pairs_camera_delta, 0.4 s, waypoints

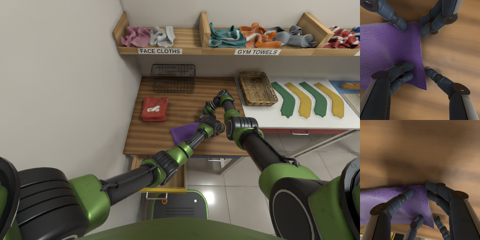R 187 9 1004, -10 65 75, 98 -7 19, 26, tips 0 -22 146, 12 20 146, -12 21 146. L 218 85 953, -9 28 95, 99 -5 11, 26, tips 0 22 146, 12 -21 146, -12 -21 146. Base. Head 0 57. Camera 1640, 0 -54 -84

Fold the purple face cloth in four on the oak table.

R: position x=-1 y=+3 z=+3 rotation rx=-0.2 ry=-0.1 rz=+0.0 grip=-6 thumb thumb_x=+0 thumb_y=+4 thumb_z=+0 index index_x=+0 index_y=-2 index_z=+1 middle middle_x=+0 middle_y=-4 middle_z=+0 | L: position x=-1 y=+3 z=+4 rotation rx=-0.2 ry=+0.1 rz=+0.0 grip=-4 thumb thumb_x=+0 thumb_y=-5 thumb_z=+0 index index_x=+0 index_y=+4 index_z=+0 middle middle_x=+0 middle_y=-2 middle_z=+1 | base forward=+0 left=+0 turn_left=+0.0
